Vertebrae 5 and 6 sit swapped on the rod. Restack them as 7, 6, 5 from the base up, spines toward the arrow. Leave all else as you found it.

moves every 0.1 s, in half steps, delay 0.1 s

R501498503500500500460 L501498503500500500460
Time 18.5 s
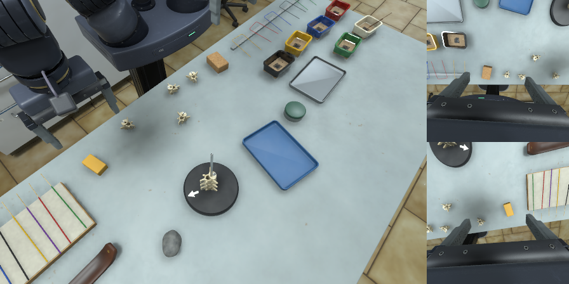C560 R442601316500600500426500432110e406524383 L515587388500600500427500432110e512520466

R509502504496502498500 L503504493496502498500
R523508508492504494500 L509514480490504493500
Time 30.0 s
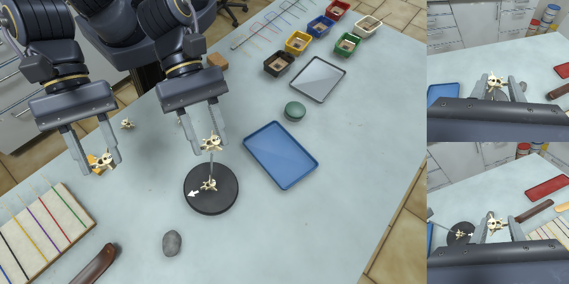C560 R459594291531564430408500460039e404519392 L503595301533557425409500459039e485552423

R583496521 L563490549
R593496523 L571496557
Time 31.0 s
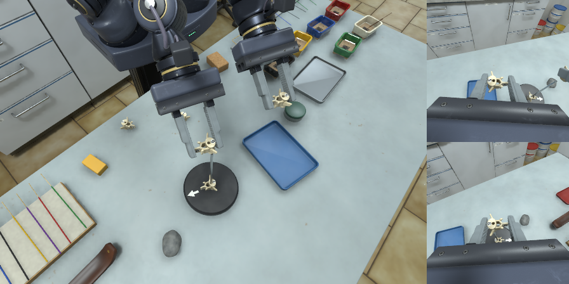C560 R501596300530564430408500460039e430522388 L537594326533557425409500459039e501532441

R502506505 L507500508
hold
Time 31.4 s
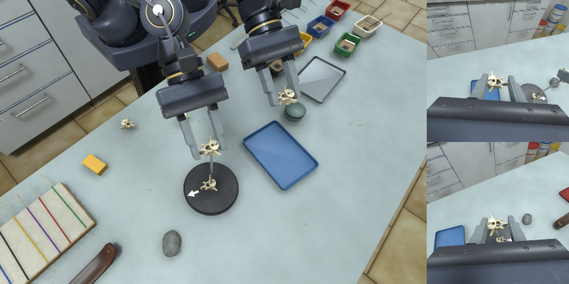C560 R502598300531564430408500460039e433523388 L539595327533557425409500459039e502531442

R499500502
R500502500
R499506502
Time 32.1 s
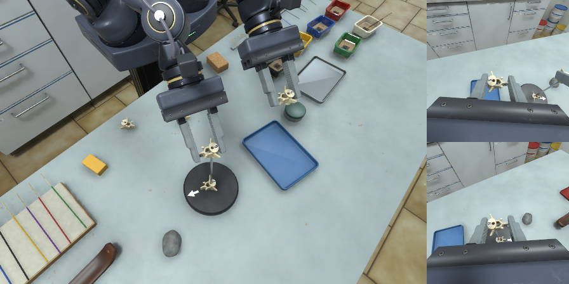C560 R502601300531564430408500460039e434523388 L538595327533557425409500459039e502531442

R501510503
R501506503 L501498503
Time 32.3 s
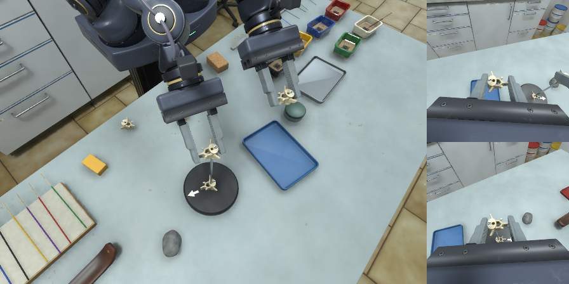C560 R502602300531564430408500460039e434523388 L538595327533557425409500459039e502531442

hold
hold
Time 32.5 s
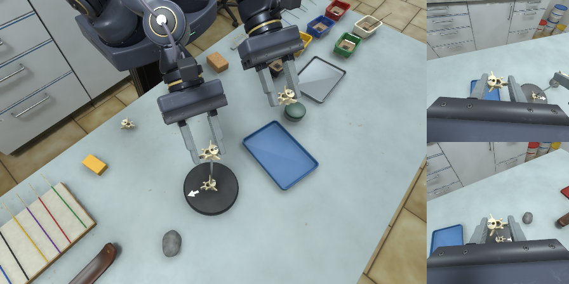C560 R502602300531564430408500460039e435523388 L539595327533557425409500459039e502531442

hold
R499516502
R499538502
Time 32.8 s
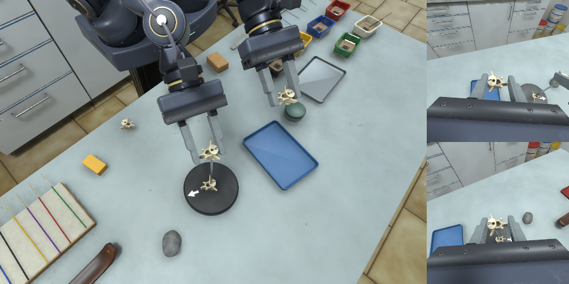C560 R502602300531564430408500460039e435523388 L539594327533557425409500459039e502531442

R499562502
R501572503
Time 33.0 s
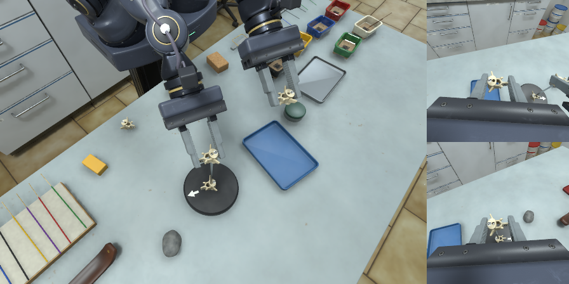C560 R502609300531564430408500460039e441525388 L539594327533557425409500459039e502531442

R500576504e569530503
R498570504e531530475
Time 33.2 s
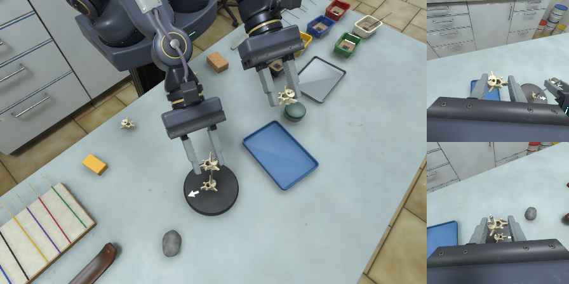C560 R502618300531564430408499460039e448528389 L539595327533557425409500459039e502531442

R498568504
R499572502
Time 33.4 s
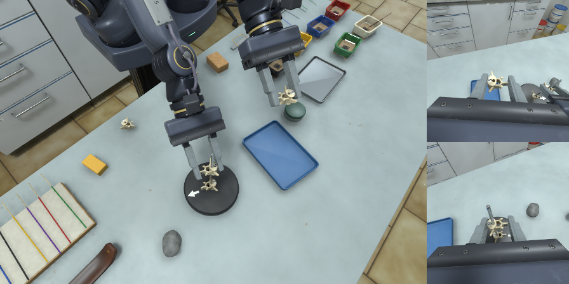C560 R502623300530564430408499460039e449529387 L539594327533557425409500459039e502531442

R499570502 L498498504
R499558502
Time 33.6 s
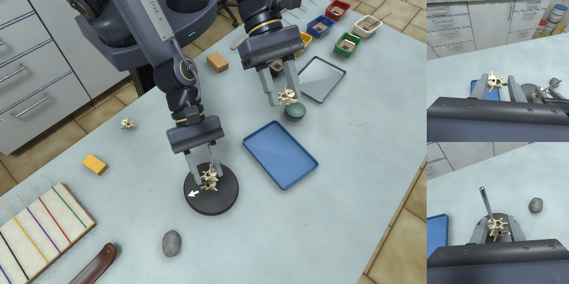C560 R502631300530564430408500460039e448533381 L539594327533557425409500459039e502531442

R499540502
R501522503
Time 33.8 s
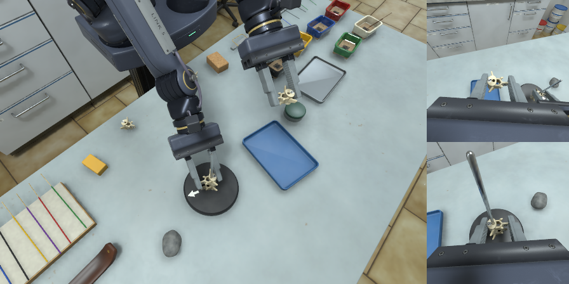C560 R502637300531564430408500460039e447538374 L539594327533557425409500459039e502531443

R501512503
hold
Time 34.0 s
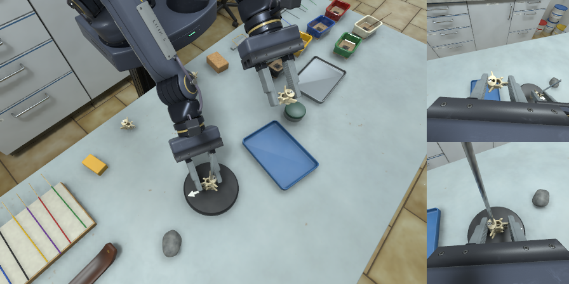C560 R502639300531564430408500460039e447539373 L539594327533557425409500459039e502531443

R498500504
hold
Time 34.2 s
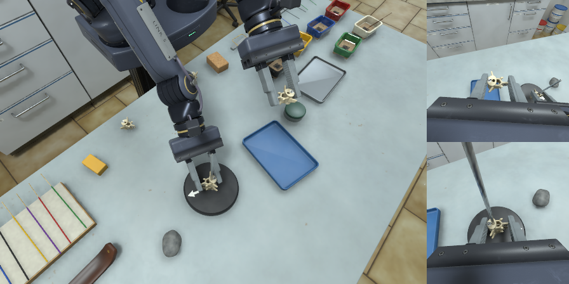C560 R502639300531564430408500460039e447539373 L538594327533557425409500459039e502531442

hold
R499500502500500500531
hold
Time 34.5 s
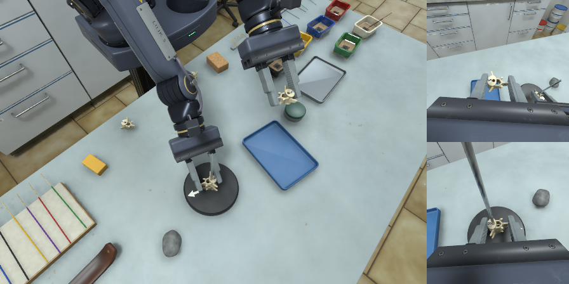C560 R502639300531564430408500460039e447539373 L539594327533557425409500459039e502531442

hold
hold
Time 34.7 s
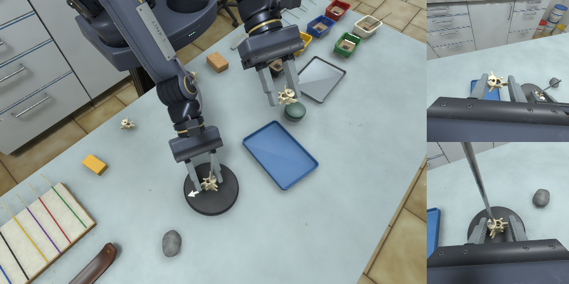C560 R502639300531564430408500460057e447539372 L539594327533557425409500459039e502531442

hold
hold
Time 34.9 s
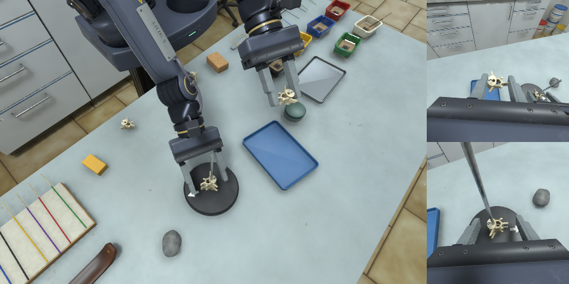C560 R502639300531564430408500460070e447539372 L539594327533557425409500459039e502531442

hold
R495494515
R487490533e490484513
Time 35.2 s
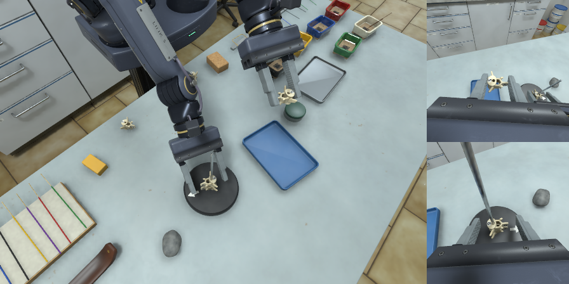C560 R502639300531564430408500460070e447539372 L539594327533557425409500459039e502531443

R472484555e478472519
R458480571e465464523
